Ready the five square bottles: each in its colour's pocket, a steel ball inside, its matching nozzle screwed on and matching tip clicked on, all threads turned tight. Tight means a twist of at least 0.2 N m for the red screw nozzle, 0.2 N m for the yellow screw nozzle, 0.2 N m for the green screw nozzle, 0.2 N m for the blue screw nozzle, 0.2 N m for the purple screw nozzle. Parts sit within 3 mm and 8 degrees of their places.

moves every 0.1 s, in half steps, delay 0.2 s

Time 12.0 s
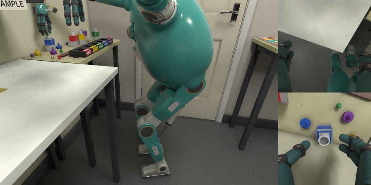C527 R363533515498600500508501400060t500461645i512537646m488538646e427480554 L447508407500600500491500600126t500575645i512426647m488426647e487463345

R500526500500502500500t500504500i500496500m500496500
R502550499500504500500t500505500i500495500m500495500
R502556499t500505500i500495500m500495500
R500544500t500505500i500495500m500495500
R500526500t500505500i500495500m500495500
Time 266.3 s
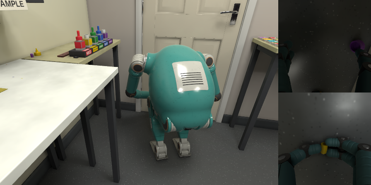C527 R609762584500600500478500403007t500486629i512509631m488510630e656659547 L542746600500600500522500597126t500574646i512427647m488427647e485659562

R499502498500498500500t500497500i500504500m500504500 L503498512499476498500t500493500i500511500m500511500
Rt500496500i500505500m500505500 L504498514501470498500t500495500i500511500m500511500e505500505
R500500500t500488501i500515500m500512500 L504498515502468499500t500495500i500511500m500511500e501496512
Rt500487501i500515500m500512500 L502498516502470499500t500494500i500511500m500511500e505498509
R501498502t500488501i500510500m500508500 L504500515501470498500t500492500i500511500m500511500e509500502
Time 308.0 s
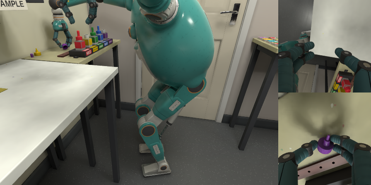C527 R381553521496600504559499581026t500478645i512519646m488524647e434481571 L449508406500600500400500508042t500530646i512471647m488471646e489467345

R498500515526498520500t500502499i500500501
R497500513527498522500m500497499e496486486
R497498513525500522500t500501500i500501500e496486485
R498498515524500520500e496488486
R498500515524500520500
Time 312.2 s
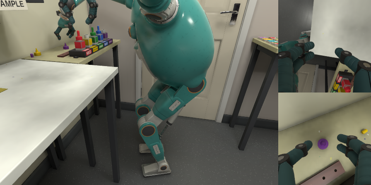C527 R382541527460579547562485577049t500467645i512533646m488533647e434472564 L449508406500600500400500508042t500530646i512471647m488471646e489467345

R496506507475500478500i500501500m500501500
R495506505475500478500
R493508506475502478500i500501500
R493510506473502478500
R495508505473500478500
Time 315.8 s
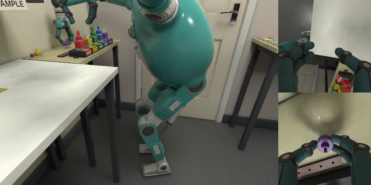C527 R382551532500600500551500586025t500478645i512519646m488520646e439480578 L449508406500600500400500508042t500530646i512471647m488471646e489467345

R569456554499412498500
R569454554499408498500
R569454554499408498500
R567456556499408498500
R567456556501408498500
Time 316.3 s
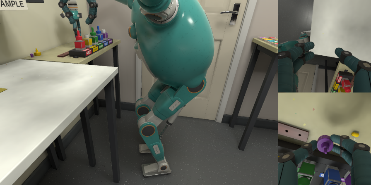C527 R397541544500600500484500599025t500478645i512519646m488520646e455475594 L449508406500600500400500508042t500530646i512471647m488471646e489467345

R569458554501408498500
R569462554499408498500
R569476554499408498500
R567488554499408498500
R564502553499410498500e582510521
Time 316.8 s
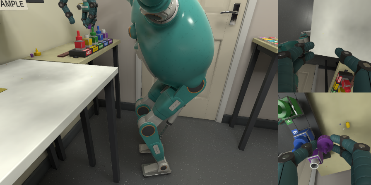C527 R418528560500600500410500543025t500478645i512519646m488520646e477473606 L449508406500600500400500508042t500530646i512471647m488471646e489467345

R558512546499418498500
R542514534499440498500
R527510522501462498500
R513504509502482499500
hold
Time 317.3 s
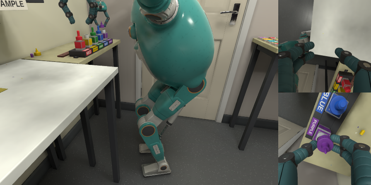C527 R435528573500600500405500469025t500478645i512519646m488520646e499475611 L450508406500600500400500508042t500530646i512471647m488471646e489467345

hold
hold
R498506499499492498500
R496514495499486498500
R499520496
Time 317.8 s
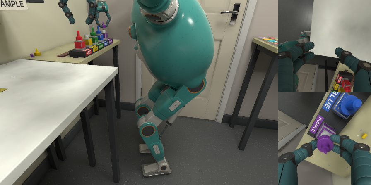C527 R436529574500600500408500461025t500478645i512519646m488520646e501475611 L449508406500600500400500508042t500530646i512471647m488471646e489467345

R499524498
R500518500
R500510500498506501500
R500506500499546502500
R500502500501590502500
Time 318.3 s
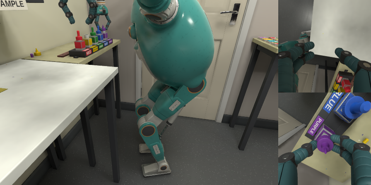C527 R436534574501600500410501457025t500478645i512519646m488520646e500475611 L449508406500600500400500508042t500530646i512471647m488471646e489467345

R499502498502610499500e496502501
R499502498500612500500
R499502498500612500500
R500502500500612500500
R498502499500612500500
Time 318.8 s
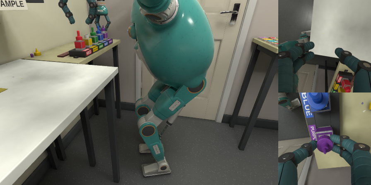C527 R436534573500600500409500541025t500478645i512519646m488520646e500475611 L449508406500600500400500508042t500530646i512471647m488471646e489467345

R498502499500612500500e499506502
R500502500500612500500
R500502500500612500500
R500502500502612499500
R499502498502612499500
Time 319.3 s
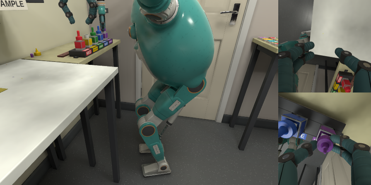C527 R436534574500600500492500600025t500478645i512519646m488520646e500474611 L449508406500600500400500508042t500530646i512471647m488471646e489467345

R498502499501614502500
R498502501501612502500e500502500
R500504500500612500500
R500504500500614500500
R500502500501612502500
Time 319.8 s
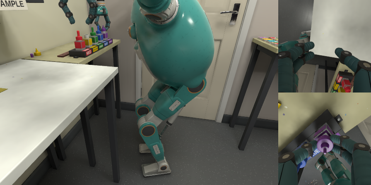C527 R436534574500600500583500556025t500478645i512519646m488520646e500473611 L450508406500600500400500508042t500530646i512471647m488471646e489467345

R500502500501612502500e502502501
R500504500501612502500
R498504501501612502500
R501502502500614500500
R500502500500612500500
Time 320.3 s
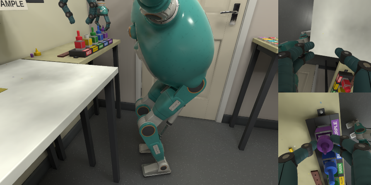C527 R436535574500600500589500454024t500478645i512519646m488520646e500473611 L449508406500600500400500508042t500530646i512471647m488471646e489467345

R500504500500612500500e500502500
R500504500501612502500
R500502500501612502500
R500502500500614500500
R498504501500614500500e498502501
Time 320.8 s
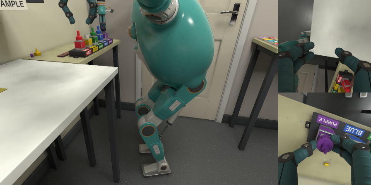C527 R436535574500600500503500400024t500478645i512519646m488520646e501472610 L450508406500600500400500508042t500530646i512471647m488471646e489467345

R498502501500604500500
R499502498500564500500
R500502500500524500500
hold
R498502501
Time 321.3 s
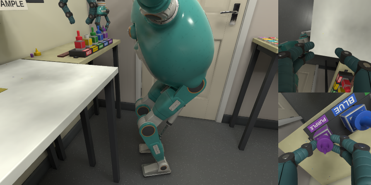C527 R436535574500600500429500430024t500478645i512519646m488520646e501472610 L449508406500600500400500508042t500530646i512471647m488471646e489467345

Rt500511496i500492497m500493498
R500502500500498500500t500504499i500497500m500498500
R500502500500496500500t500499500i500501500m500501500
R500502500500498500500t500498500i500502500m500502500
Rt500497500i500503500m500503500
Rt500496500i500504500m500504500
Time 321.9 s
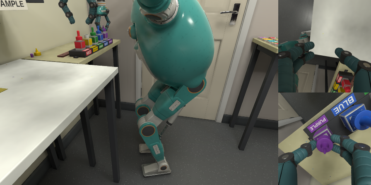C527 R436535574500600500429500430027t500476645i512520646m488521646e501472610 L449508406500600500400500508042t500530646i512471647m488471646e489467345

R498500501500492500500
R498500501500454500500t500499500i500504500
R498500501500412500500i500504500m500502500
R498498501500392500500t500499500
R500498500500388500500m500502501e499508502
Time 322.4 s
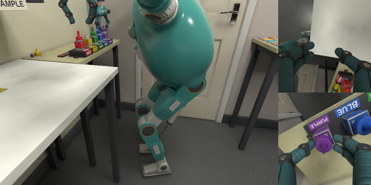C527 R436535574500600500448500415036t500472645i512525646m488525646e500472610 L449508406500600500400500508042t500530646i512471647m488471646e489467345

R500500500500386500500
R498500501500386500500
R498500501499388498500
R498500499499388498500
R500500500500388500500e501506502
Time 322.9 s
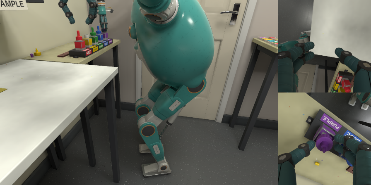C527 R436535574500600500540500408039t500471645i512527646m488528647e500472610 L449508406500600500400500508042t500530646i512471647m488471646e489467345

R500498500498388501500
R499498498498388499500
R499500498499388498500
R499500498500388500500
R502500499500388500500e501506502
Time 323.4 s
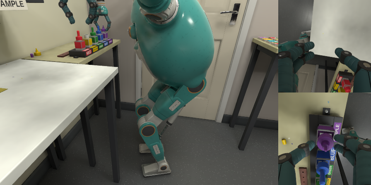C527 R435535573501600500600500501039t500471645i512527646m488528647e500473611 L449508406500600500400500508042t500530646i512471647m488471646e489467345

R502500499500388500500
R500500500498388501500
R502500499499388498500
R502498499500388500500e501508502
R502500499498386501500
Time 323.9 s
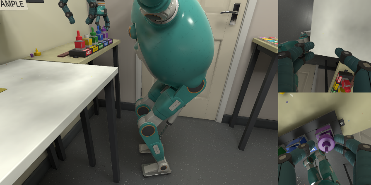C527 R436535573500600500548500588039t500471645i512527646m488528647e500473611 L449508406500600500400500508042t500530646i512471647m488471646e489467345

R500500500498388499500
R500500500499388498500
R502498499500388500500
R502498501500388500500
R501500502500388500500e501508502
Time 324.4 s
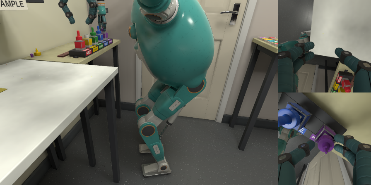C527 R436534573500600500455500590039t500471645i512527646m488528647e500474611 L449508406500600500400500508042t500530646i512471647m488471646e489467345

R500500500499388498500
R500500500499388498500
R501500502500388500500
R501500502498396501500
R501500502499434498500
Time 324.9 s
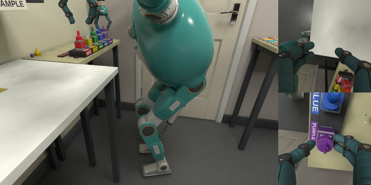C527 R436534573500600500400500494039t500471645i512527646m488528647e500475611 L449508406500600500400500508042t500530646i512471647m488471646e489467345

hold
R498500501500496500500
hold
R500500500
Rt500504500i500496500m500495500
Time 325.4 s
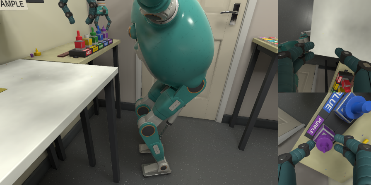C527 R436534574500600500411500455039t500471645i512527646m488528647e500474611 L449508406500600500400500508042t500530646i512471647m488471646e489467345

R502500499t500505500i500495500
Rm500495500
Rt500505500i500495500m500494500
R501500502t500505500i500495500
Rt500499500i500495500m500499500
R500500500500508500500t500501500i500499500m500498499
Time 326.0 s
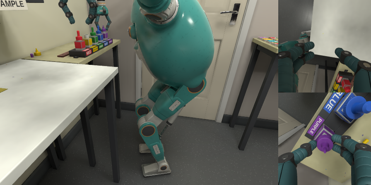C527 R436534574500600500411500455028t500476646i512521647m488522647e500474611 L449508406500600500400500508042t500530646i512471647m488471646e489467345

R500500500500548500500t500514495i500491497m500488496e498504501
R501500498500590500500t500527488i500483493m500479492
R499500498501610502500i500483493
R499500498501612502500i500483493m500479492e500502500
R500500500500612500500t500524490i500482493m500478492
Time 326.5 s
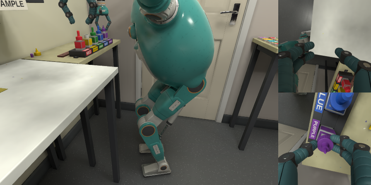C527 R436534574500600500401500489024t500479645i512519646m488521647e501475611 L449508406500600500400500508042t500530646i512471647m488471646e489467345

R500500500500614500500t500525489i500481493m500477491
R501500498500614500500
R501500498500612500500t500527488i500480492m500476491
R499502498500612500500t500528486i500479491m500474489e496504501
R498502499500614500500
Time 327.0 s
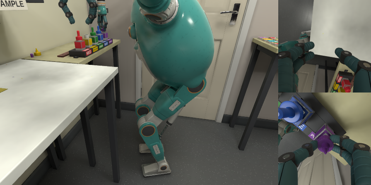C527 R436534573500600500452500588023t500479645i512518646m488521647e501474611 L449508406500600500400500508042t500530646i512471647m488471646e489467345

R498500499500614500500t500529486i500477491m500473489
R500500500500612500500t500532483i500476489m500471487
R498500501501612502500
R498500501501614502500e500502500
R498500501500614500500
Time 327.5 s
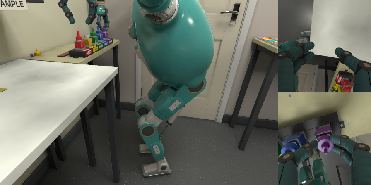C527 R436535573500600500554500584023t500480645i512518646m488521647e500473611 L449508406500600500400500508042t500530646i512471647m488471646e489467345

R500500500500612500500
R500500500501612502500
R501500502501614502500
R501500502500614500500e500502500
R499500502500612500500
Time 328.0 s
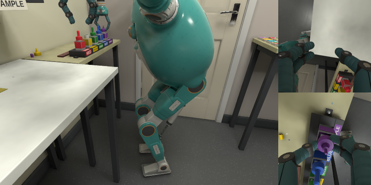C527 R436535574500600500600500493023t500480644i512518646m488521647e500473611 L449508406500600500400500508042t500530646i512471647m488471646e489467345

R500500500501612502500
R502502501502614499500
R502500501500614500500e500502500
R500500500501612502500
R500500500501614502500
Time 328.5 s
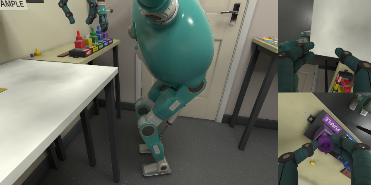C527 R436535574500600500542500409023t500480644i512518646m488521646e500472610 L449508406500600500400500508042t500530646i512471647m488471646e489467345

R502500499500614500500
R502500499500612500500
R502500499500604500500e500502500
R502500499500566500500
R500500500500524500500
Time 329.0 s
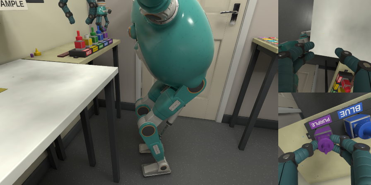C527 R436535574500600500449500414023t500480644i512518646m488521646e501471610 L449508406500600500400500508042t500530646i512471647m488471646e489467345

hold
hold
hold
Rt500524489i500481493m500478491
R500500500500498500500t500509497i500493498m500492498
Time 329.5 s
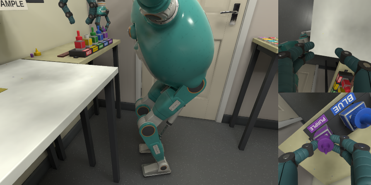C527 R436535574500600500426500432023t500480644i512518646m488521646e501472610 L449508406500600500400500508042t500530646i512471647m488471646e489467345

Rt500499500i500501500m500501500
Rt500498500i500502500m500502500
R500500500499502498500t500498500i500503500m500503500
R500500500500494500500t500497500i500504500m500504500
R500500500500454500500t500495500i500506500m500505500
R501500502500412500500m500503500
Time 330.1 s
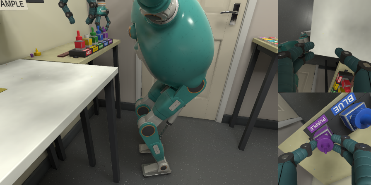C527 R436535574500600500426500432029t500477645i512521646m488523647e501472610 L449508406500600500400500508042t500530646i512471647m488471646e489467345

R498500501500392500500
R498500501500388500500e499506502
R498500501499388498500
R498500501500388500500t500500501
R498500501500388500500
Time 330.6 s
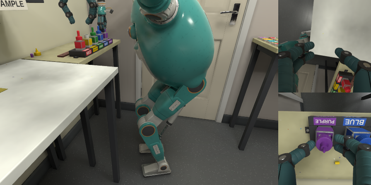C527 R436535574500600500494500400038t500472645i512527646m488527647e501472610 L449508406500600500400500508042t500530646i512471647m488471646e489467345

R499498498500388500500e496506501
R499500498499388498500
R498500499500388500500
R500500500500388500500
R502500499499388498500e498504501
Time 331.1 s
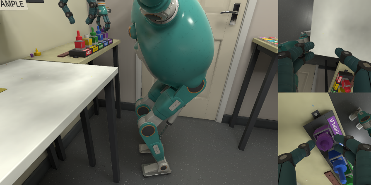C527 R436535574500600500585500447039t500472646i512527646m488527647e500473611 L449508406500600500400500508042t500530646i512471647m488471646e489467345

R501500498499390498500
R499500498500388500500
R500500500500388500500
R500500500498396499500e501506502
R499500498498436499500
